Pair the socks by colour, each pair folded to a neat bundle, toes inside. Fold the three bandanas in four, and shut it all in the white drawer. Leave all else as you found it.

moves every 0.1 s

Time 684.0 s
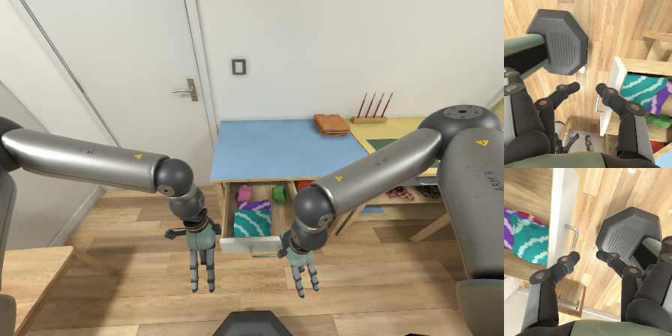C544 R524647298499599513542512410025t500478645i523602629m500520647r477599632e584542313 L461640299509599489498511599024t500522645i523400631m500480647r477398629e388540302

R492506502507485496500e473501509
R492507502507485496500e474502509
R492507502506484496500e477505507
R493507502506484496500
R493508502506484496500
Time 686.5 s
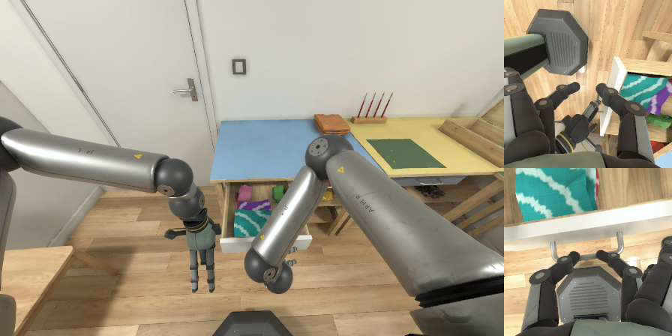C544 R509672308499586551600503497025t500478645i523602629m500520647r477599632e536560318 L461640299509599489498511599024t500522645i523400631m500480647r477398629e388540301

R500501490500499500500
R500501491
R500501491500499499500
R501502492500498499500
R501502494
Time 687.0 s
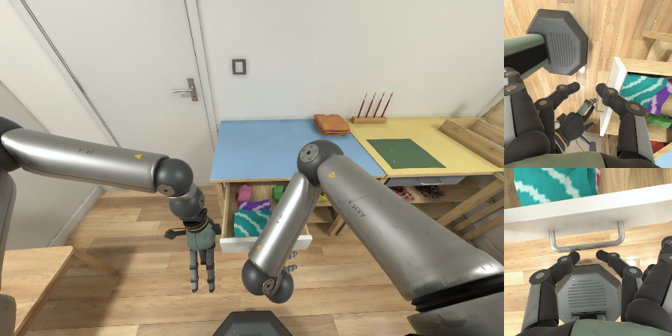C544 R509673303498586551600502500025t500478645i523602629m500520647r477599632e532563317 L462640299509599489498511599024t500522645i523400631m500480647r477398629e388540302

R500505495500499499500
R500508496500498499500
R500509497
R501508497501499499500
R501505498
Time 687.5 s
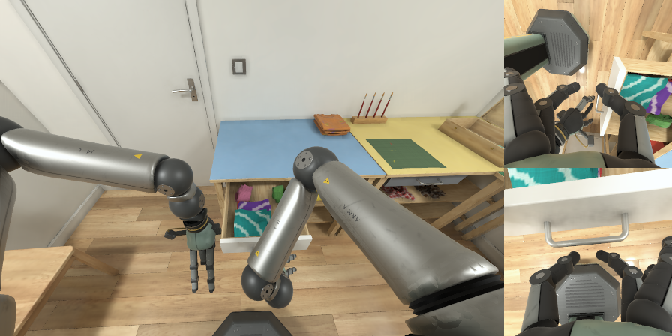C544 R509678302499586551600500502025t500478645i523602629m500520647r477599632e530567316 L461640299509599489498511599024t500522645i523400631m500480647r477398629e388539302

R500501500
R500500502
R500499505501499500500
R500499508
R500499509
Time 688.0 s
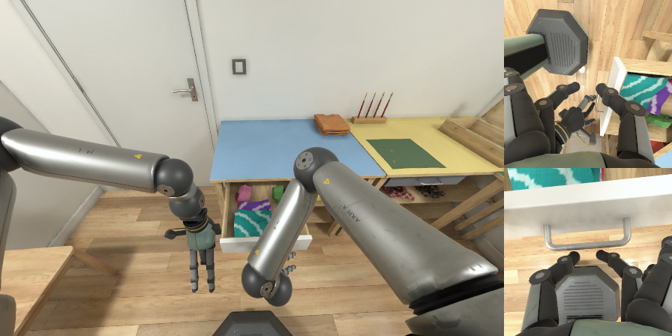C544 R508678304498585552600500503025t500478645i523602629m500520647r477599632e531567316 L462640299509599489498511599024t500522645i523400631m500480647r477398629e388540302

R501499508
R501499507e505493502
Re502495501
R500499501t500501500
R500499500501501500500
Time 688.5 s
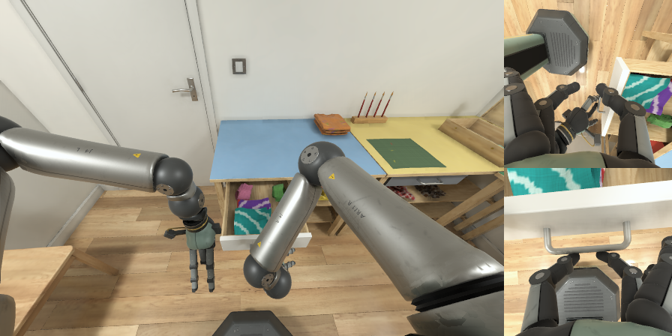C544 R508677307498585552600500503025t500478645i523602629m500520647r477599632e533564317 L462639300509599490498511599024t500522645i523400631m500480647r477398629e388539301

hold
hold
R501499500
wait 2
R501498505501500501500
R500497511502500501500
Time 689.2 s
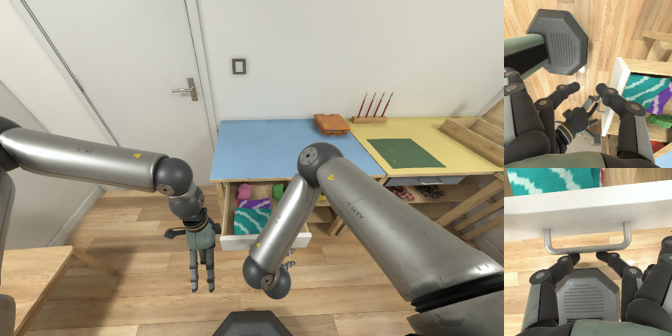C544 R508677308498585553600500503025t500478645i523602629m500520647r477599632e533564317 L462639300509599489498511599024t500522645i523400631m500480647r477398629e388539302

R500497518503500501500e516497502
R500497522504501500500e523503504
R500497524505501500500e521503504
R500498524505500501500e519501503
R499498524504500501500e524503502
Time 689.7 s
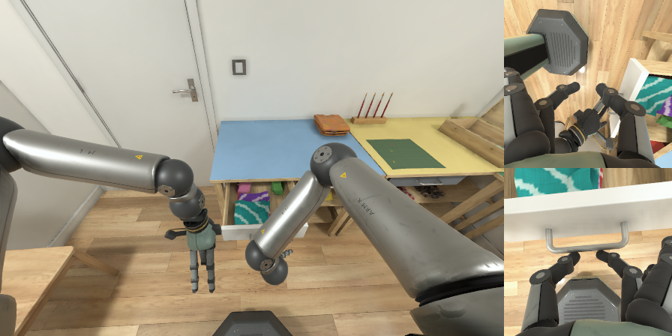C544 R508677319498581559600500503024t500478645i523602629m500520647r477599632e542565318 L461640299509599489498511599024t500522645i523400631m500480647r477398629e388540302

R499498524504500501500e525505501
R500499524505500501500t500500501e524506501
R500499523505500501500e522507499
R499499524504500500500e520505499
R499499524504500501500e518503498
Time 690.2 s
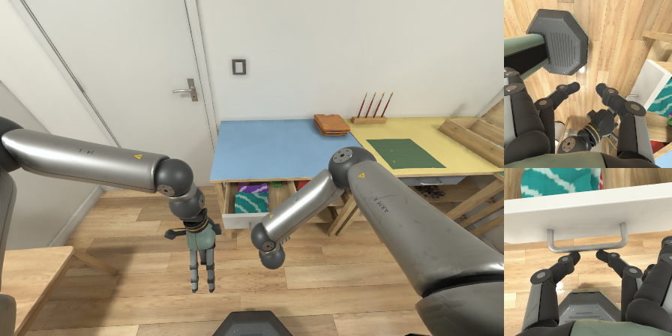C544 R507677333498576565600500503024t500479645i523602629m500520647r477599632e553569319 L461640299509599489498511599024t500522645i523400631m500480647r477398629e388540302

R499499524504500501500e516503498
R499499523504500501500e514503498
R499499524504500501500t500499499e513502498
R499499524504500501500e510501498
R499498524504500501500e509501498
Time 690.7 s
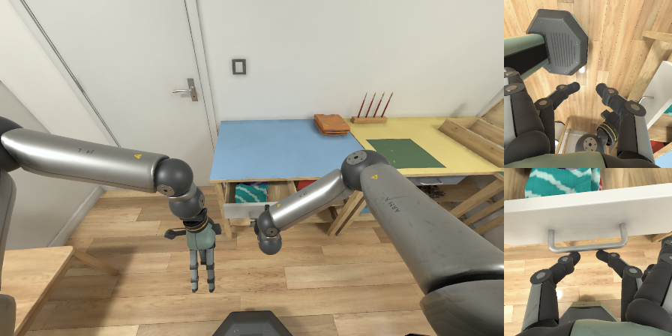C544 R507677346498571570600500503024t500479645i523602629m500520647r477599632e561570318 L461640299509599489498511599024t500522645i523400631m500480647r477398629e388539301

R499498523504500501500e507501498
R499498524504500501500e505501498
R499498524504500501500e501498500
R498498524503500501500e499498500
R498497524503500501500e501501499
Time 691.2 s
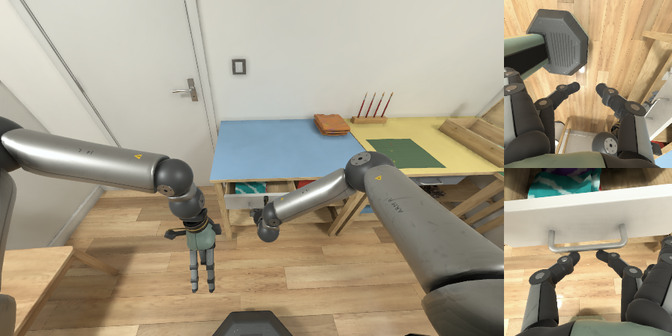C544 R506678360498567574600500503024t500478644i523602629m500520647r477599632e563571317 L461640299509599489498511599024t500522645i523400631m500480647r477398629e388540301

R499497523504500501500t500499501e499500500
R499498523504500501500e498501500
R498497523504500501500e500504499
R499498523504500501500e502507498
R499498524504500501500e501508498
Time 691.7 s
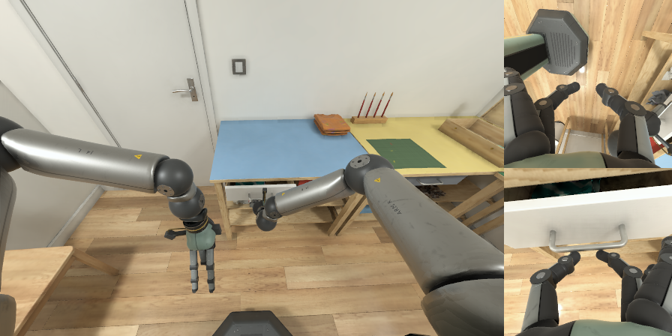C544 R506678373498562578600500503024t500479645i523602629m500520647r477599632e564573317 L461640299509599489498511599024t500522645i523400631m500480647r477398629e388540301

R499497523503500501500e497505499
R499497518503500501500e496503500
R499497512e497505499
R499497505t500499500
R500497501
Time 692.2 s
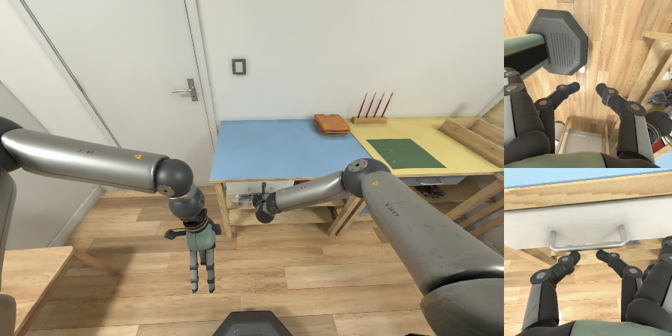C544 R505678381498560580600500503024t500479645i523602629m500520647r477599632e563576316 L461640299509599489498511599024t500522645i523400631m500480647r477398629e388540301

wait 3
Rt500498500
R500497498501501501500
R499498495502501501500
R499497494
R499495496
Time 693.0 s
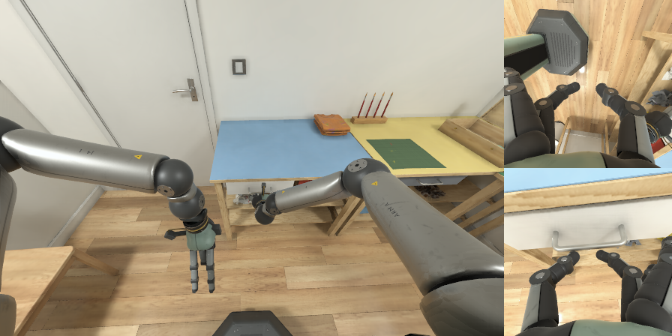C544 R505677381498558582600501502025t500477645i523602629m500520647r477599632e563576316 L461640299509599489498511599024t500522645i523400631m500480647r477398629e388540301

R501497498t500500499
Rt500501500
hold
hold
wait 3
R501499498
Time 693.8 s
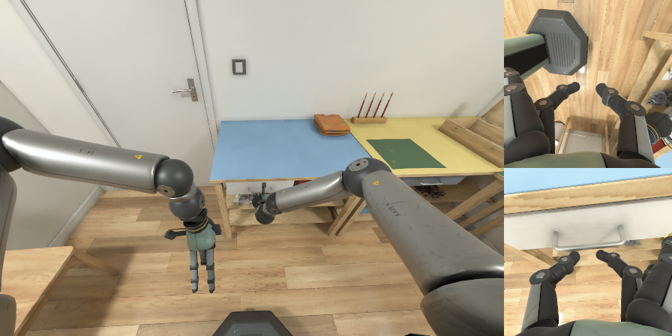C544 R505676381498558581600501502025t500478645i523602629m500520647r477599632e563575316 L461640299509599489498511599024t500522645i523400631m500480647r477398629e388540301

hold
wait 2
R500498500
R500498501
R501499503
R501499503
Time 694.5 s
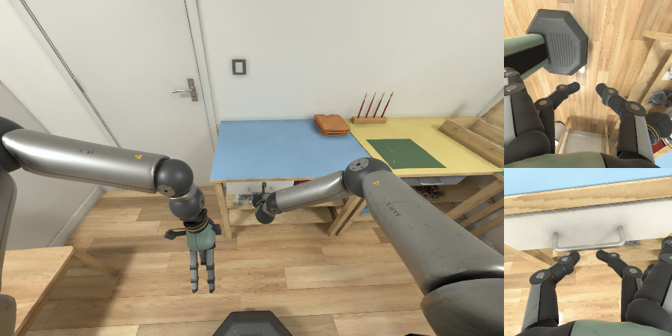C544 R505676381498558581600501502025t500478645i523602629m500520647r477599632e564575317 L461640299509599489498511599024t500522645i523400631m500480647r477398629e388540301

R500499502
R500499503
R500499504
R501499504
R501499504
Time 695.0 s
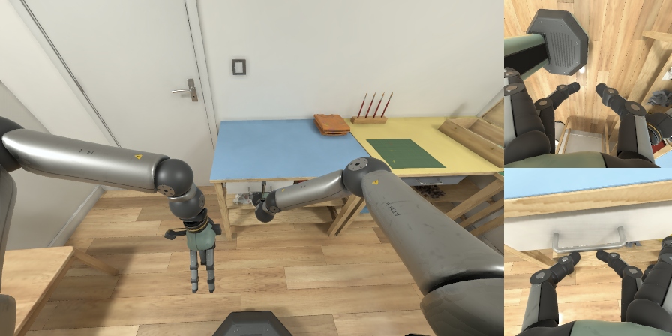C544 R505676383498558581600501502024t500479645i523602629m500520647r477599632e563575317 L461640299509599489498511599024t500522645i523400631m500480647r477398629e388540302

R501499504
R501499504
R501499504
R501499504500501499500
R501499505
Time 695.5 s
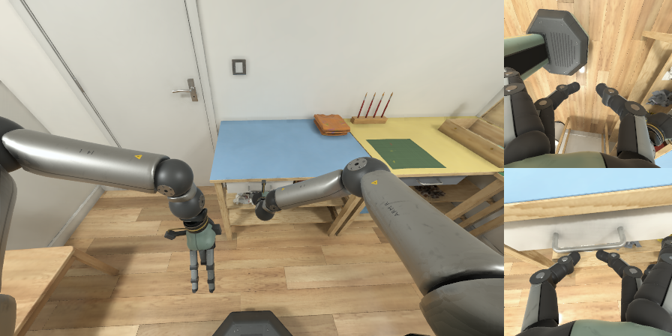C544 R505676384498558581600500502024t500479645i523602629m500520647r477599632e562575317 L461640299509599489498511599024t500522645i523400631m500480647r477398629e388540302

R501499504
R501500504500500500500
R501500504
R501499504t500499500
R501499503
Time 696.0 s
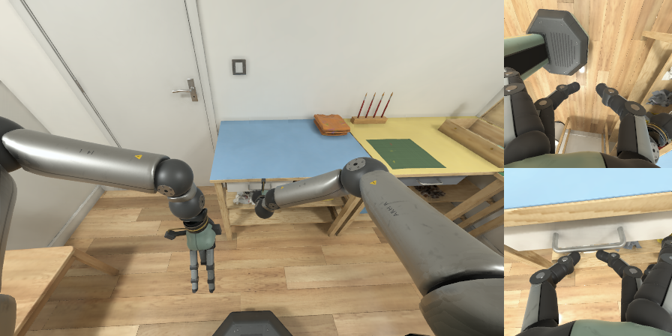C544 R505676386498559581600500502024t500479645i523602629m500520647r477599632e562575317 L461640299509599489498511599024t500522645i523400631m500480647r477398629e388540302

R501500504
R501499504
R501499504
R501499499
Rt500498501
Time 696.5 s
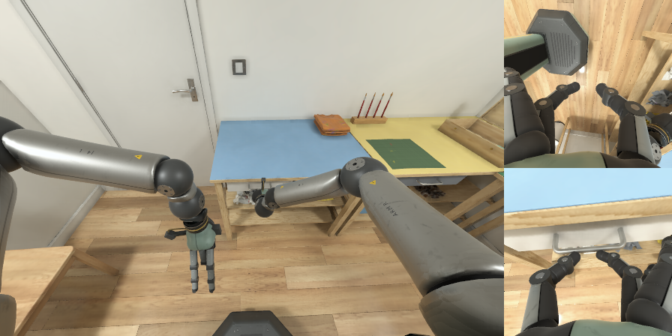C544 R505676387498558581600500502024t500479644i523602629m500520647r477599632e562575317 L461640299509599490498511599024t500522645i523400631m500480647r477398629e388540302

Rt500499501
hold
hold
hold
R501500493t500496500m500503500 Lt500503500m500497500
R501499485t500491500m500507500 Lt500507500m500494500
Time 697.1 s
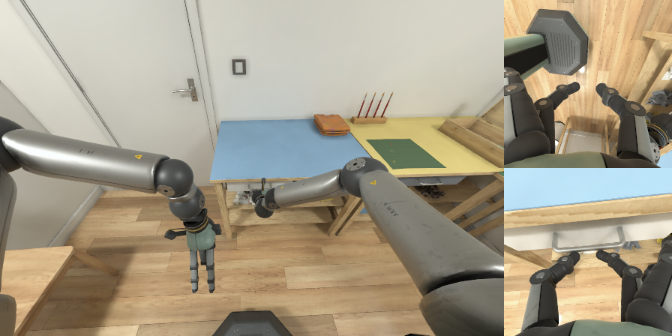C544 R505676386498558581600500502026t500478645i523602629m500521647r477599632e562575317 L461640299509599489498511599025t500522645i523400631m500479647r477398629e388540301

R501498476t500489500m500510500 Lt500510500m500490500
R501496471t500489500m500511500 Lt500511500m500489500
R501496471499500500500t500489500m500512500 Lt500512500m500488500
R502495473t500489500m500512500 Lt500512500m500489500
R504494476497501501500t500488500m500512500 Lt500513500m500488500
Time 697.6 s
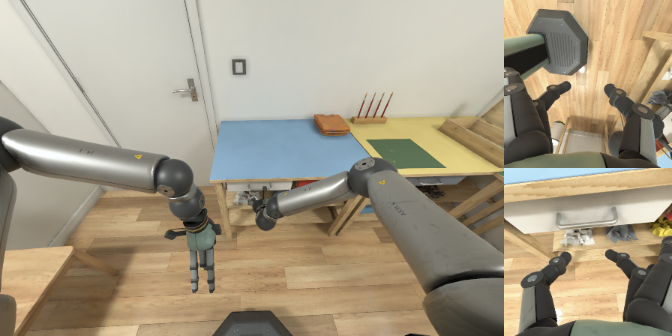C544 R506675372498559581600500502056t500463645i523602629m500537647r477599632e567575316 L461640299509599489498511599055t500537645i523400631m500464647r477398629e388540301

R507491477494502502500t500487500m500512500 Lt500513500m500488500
R511488479493502502500t500487500m500511500 Lt500513500m500488500
R514486480493502502500t500487500m500511500 Lt500512500m500489500
R517484481494502502500t500488500m500511500 Lt500512499m500489499
R519482482494502501500t500487500m500512500 Lt500512499m500489499
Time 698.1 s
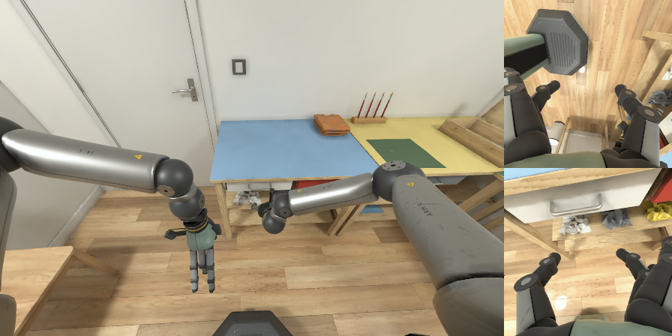C544 R512668360499569573600504498091t500445646i523602629m500554647r477599632e581575313 L461640299509599489498511599090t500554646i523400631m500447647r477398629e388540301

R521481483493502501500t500486499m500512499 Lt500513500m500488500
R522481483493502502500t500488499m500511499e527496488 Lt500514500m500488500
R523480483493502502500t500488499m500511499e526495487 Lt500512500m500489500
R524481483494502501500t500490500m500509500e522491489 Lt500510499m500491500
R523481483494502501500
